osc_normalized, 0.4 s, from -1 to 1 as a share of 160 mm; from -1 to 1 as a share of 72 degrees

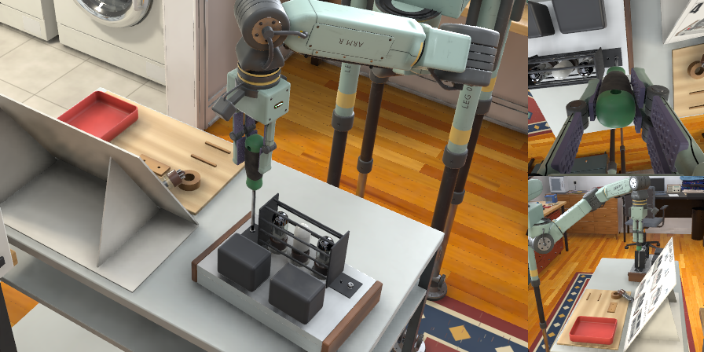R 730 -74 223, 0 0 -100, -30 -96 0, 31. Base. Camera 1632 356 1037, -69 -32 -65, -45 89 4

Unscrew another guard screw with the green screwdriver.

[-0.005, 0.019, 0.001, 0.000, -0.003, 0.698, 0.69, 0.000, 0.000, 0.000]
